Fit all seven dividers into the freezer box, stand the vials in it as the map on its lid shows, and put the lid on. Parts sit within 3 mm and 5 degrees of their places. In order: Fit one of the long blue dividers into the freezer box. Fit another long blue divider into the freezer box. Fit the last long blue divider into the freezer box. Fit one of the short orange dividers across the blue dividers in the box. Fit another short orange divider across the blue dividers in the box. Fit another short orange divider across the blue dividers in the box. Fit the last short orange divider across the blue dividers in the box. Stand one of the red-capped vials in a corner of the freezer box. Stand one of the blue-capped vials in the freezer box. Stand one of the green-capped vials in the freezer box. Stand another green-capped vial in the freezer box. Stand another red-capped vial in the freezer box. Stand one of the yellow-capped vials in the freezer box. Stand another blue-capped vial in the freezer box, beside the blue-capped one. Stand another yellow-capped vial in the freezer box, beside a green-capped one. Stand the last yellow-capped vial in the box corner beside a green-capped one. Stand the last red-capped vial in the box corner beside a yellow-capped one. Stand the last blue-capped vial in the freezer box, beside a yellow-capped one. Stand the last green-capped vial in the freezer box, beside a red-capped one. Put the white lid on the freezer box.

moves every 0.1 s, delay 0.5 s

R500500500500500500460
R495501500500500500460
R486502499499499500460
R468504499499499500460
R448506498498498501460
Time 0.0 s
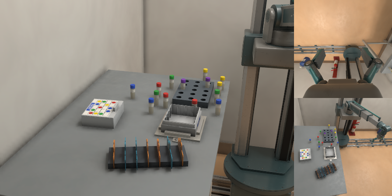C525 R670603497500600500403500525096e670552521

R430508497497497501460
R420509497497496501466
R415510497497496501500
R414510497497496501500
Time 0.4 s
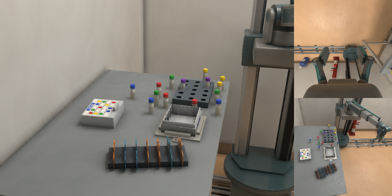C525 R668604497500600500403500524070e669552521

R414510497497496501500
R414510496496496501500
R414510497496496501500
R413511496496497501500
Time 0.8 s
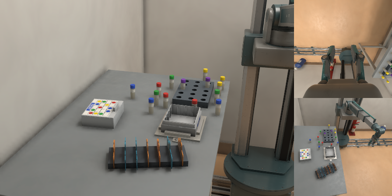C525 R646606495500600497402500521040e652554522

R413511497497497501500
R414510496497497501500
R414510497497496502500
R414510497496496502500
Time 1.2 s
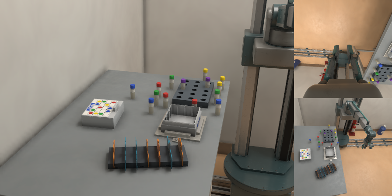C525 R617609493500600493401501516022e627557521

R414510497496496501500
R414510497496496501500
R414510497497496501500
R414510497497496501500
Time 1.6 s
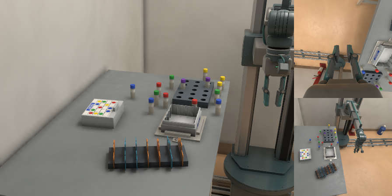C525 R589613491500599489401501512022e602560520

R414510496497496501500
R414510496497497501500
R414510496496497501500
R414510497496497500500
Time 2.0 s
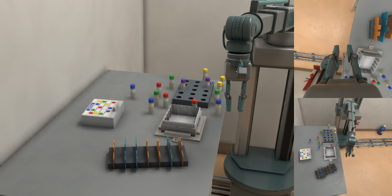C525 R560616490499599485400501508022e577563520

R414510497496496500500
R414511497497496500500
R416512497497496501500
R419513497497497501500
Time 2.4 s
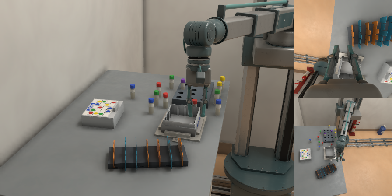C525 R532620488500598481400500503022e550566518

R432513498497497501500
R450512498
R471510499
hold
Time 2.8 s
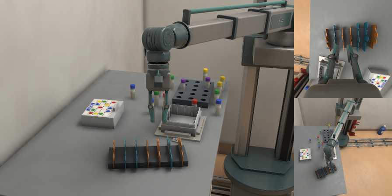C525 R503623486501597477400501499022e523569517

hold
hold
R501501499
R502508498
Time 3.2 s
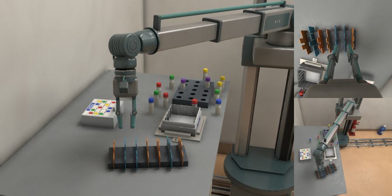C525 R482627484501597475400500496022e501573516

R504516497
R505522496500499500500
R505523496
R504520497
R502516499
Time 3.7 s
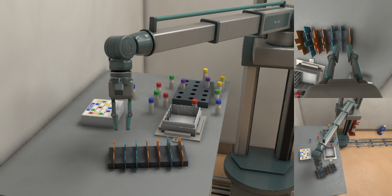C525 R480628484501597475400500496022e498575516

R501514500
R500512500
R500512500
R500511500
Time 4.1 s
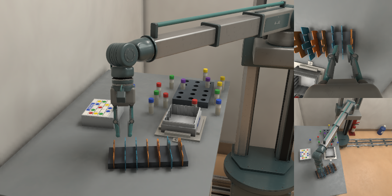C525 R481634483501597475400500495022e499580515

R500508500
hold
hold
R500501500500500500478
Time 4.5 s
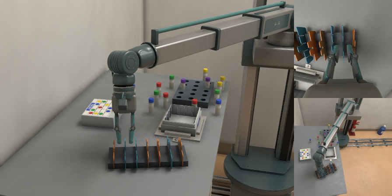C525 R482640483501597475400500495022e499585515

hold
hold
hold
hold
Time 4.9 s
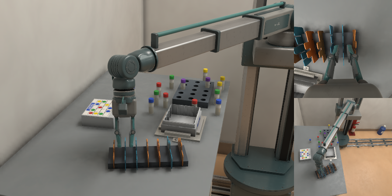C525 R482642483501597475400500495022e499587515

hold
hold
hold
R500490500
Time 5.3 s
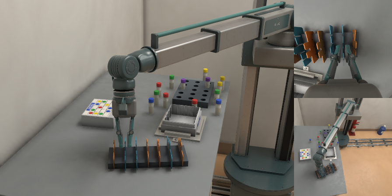C525 R482643483501597475400500495005e499588515

R500480500
R500465500
R502458503
R510460513500502500500
R522470526500505499500
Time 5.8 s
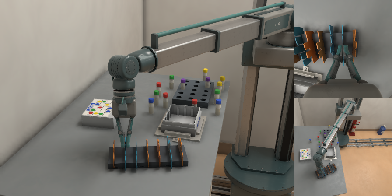C525 R482643483501597475400500495001e499588515

R536481543499508500500
R547490556500510500500
R554496565500511500500
R556498567500512500500
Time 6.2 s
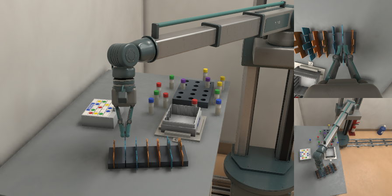C525 R482632483501597475400500495001e499580515

R556499568500512500500
R556500567500512500500
R555502566500512499500
R552505561500511499500
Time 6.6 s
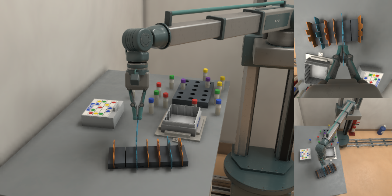C525 R493625498499597474400500504001e510572527

R540508548501509499500
R527510533501506500500
R514509517
hold
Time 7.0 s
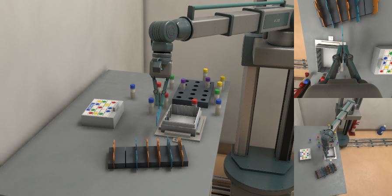C525 R511625521495596474402499517001e530572549

hold
R500500500
hold
hold
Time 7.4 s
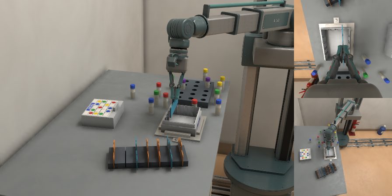C525 R524628536493597475404500527001e546574567

R499504500
R499509500
R499516500
R500522500
R500526500
R500526500
R500521500
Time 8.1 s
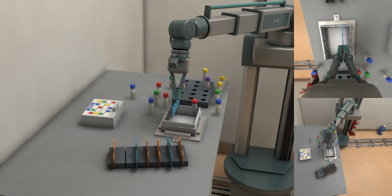C525 R525629537493597475404500528001e547576568

R500516500500500500510
hold
R500504500
hold
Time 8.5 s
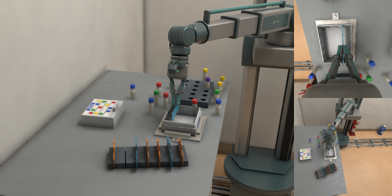C525 R525635537493597475404500527001e547581568

hold
hold
R500492500
R500483500500500500506
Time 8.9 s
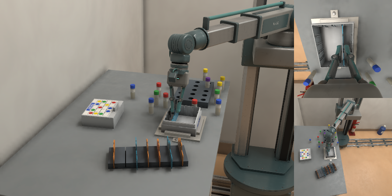C525 R525641537493597475404500527012e547586568

R500474499
R498470497500499500500
R490474485501497499500
R480480471502495499500
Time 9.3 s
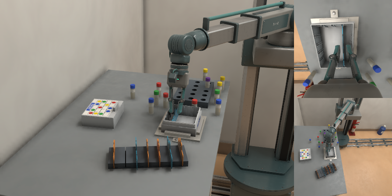C525 R525641537493597475404500527016e547587568

R469489454504492499500
R461495442505490499500
R457498434506488499500
R455499431506488499500
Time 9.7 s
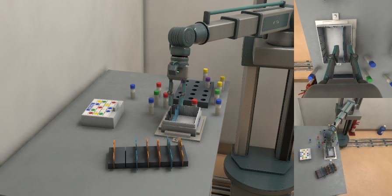C525 R524633537493597475404500527022e547581568

R455500431506488499500
R455501432505488499500
R457504435505489500500
R460508440505490500500
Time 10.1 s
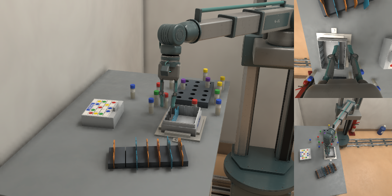C525 R515629522496598479402500518022e537576554

R469512455504492500500
R480514470
R490510486501497500500
R497505494
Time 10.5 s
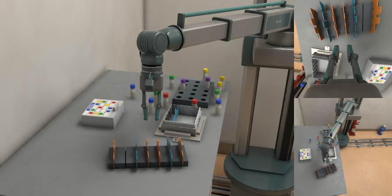C525 R500629499500599485400500504022e520574528

hold
hold
R500500500
hold
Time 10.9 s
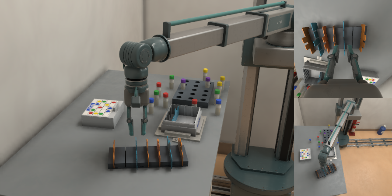C525 R491633484501599490400500496022e508577509

R500503500
R500509500
R500515500
R500519500
R500519500
R500517501
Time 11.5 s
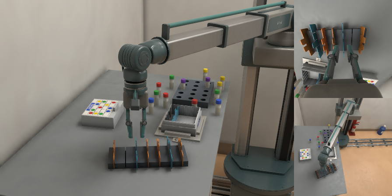C525 R490634483501599490400500495022e507578507

R500512500
R500507500
hold
hold
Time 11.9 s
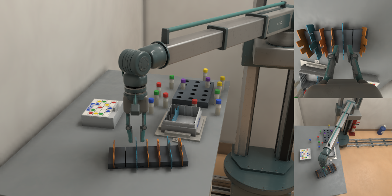C525 R490638483501599490400500495022e507582507

R500500500500500500478
hold
hold
hold
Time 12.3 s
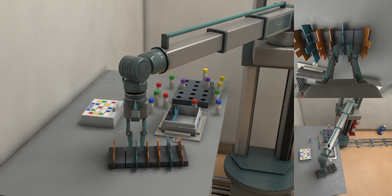C525 R490642483501599490400500495022e507586507

hold
hold
hold
hold
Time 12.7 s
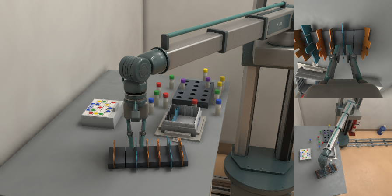C525 R490643483501599490400500495012e507586507

R500491500
R500480500
R500465500
R501455502
R508458511500502500500
R518466522500504500500
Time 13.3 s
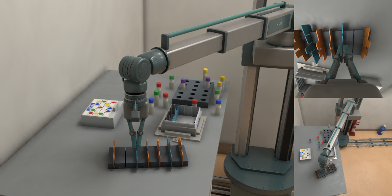C525 R490643483501599490400500495001e507586507

R532479540500508500500
R544487553500510500500
R551494563500512500500
R555497567500512500500
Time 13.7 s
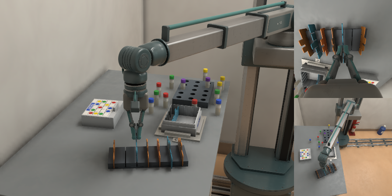C525 R490633483501599490400500495001e507578507

R555500568500512500500
R555501567500512500500
R553504565500512500500
R549508560500511499500
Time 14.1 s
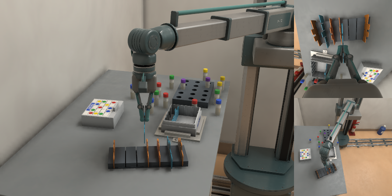C525 R499624494500599490400500502001e516570518

R537512546501509499500
R524514531
R512511515501503500500
hold
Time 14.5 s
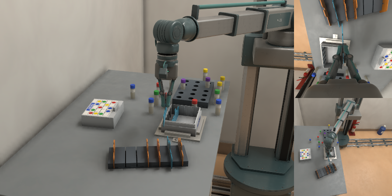C525 R516624516498599489401500516001e535569540

hold
hold
R500504500
R501509500
